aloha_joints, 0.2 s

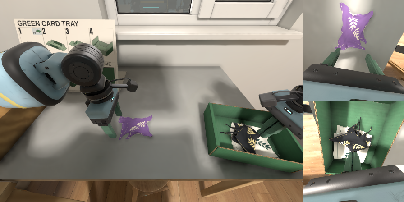R joints 131 74 -83 127 98 -98 -45, 414 -339 836, 0 0 -100, 99 15 0, 2. L joints 125 37 -80 115 96 -94 -13, 459 120 820, -4 -9 -99, -100 1 4, 78. Torso joints 247. Base. Head 0 46. Camera 242 0 1148, 70 0 -72, 0 -100 0
[2.185, 0.650, -1.404, 2.006, 1.677, -1.635, -0.219, 0.71, 2.287, 1.298, -1.446, 2.220, 1.703, -1.715, -0.784, 0.02, 0.247, 0.000, 0.000, 0.000, -0.001, 0.799]

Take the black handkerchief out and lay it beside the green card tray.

[2.184, 0.650, -1.404, 2.006, 1.677, -1.634, -0.219, 0.71, 2.306, 1.273, -1.424, 2.212, 1.735, -1.745, -0.761, 0.00, 0.247, 0.000, 0.000, 0.000, -0.001, 0.798]
